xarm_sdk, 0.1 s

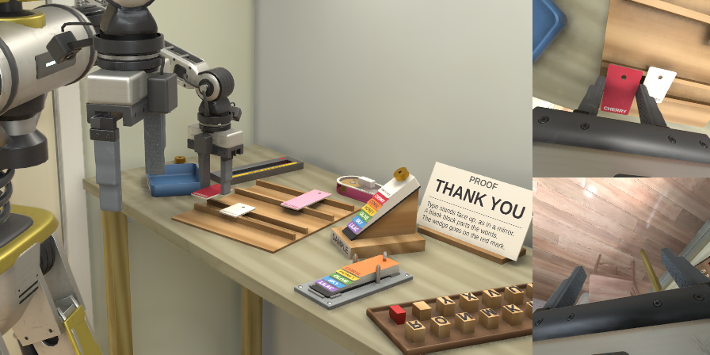R 351 -305 330, 0 0 -100, 0 100 0, 110. L 208 453 58, 0 0 -100, 90 -43 0, 45. Base. Camera 674 -1071 608, -22 92 -32, 97 23 1
right.set_servo_cartesian([351.0, -305.3, 329.5, -180.0, 0.0, 180.0])
right.set_gripper_position(850)
left.set_servo_cartesian([207.9, 453.0, 58.0, 180.0, 0.0, 64.4])
left.set_gripper_position(350)
base.move(0.0, 0.0, 0.0)

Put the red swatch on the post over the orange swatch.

right.set_servo_cartesian([351.3, -305.5, 329.3, -180.0, 0.0, 180.0])
left.set_servo_cartesian([236.3, 435.3, 72.0, 180.0, 0.0, 63.4])
left.set_gripper_position(345)
base.move(-0.1, 0.0, 0.0)
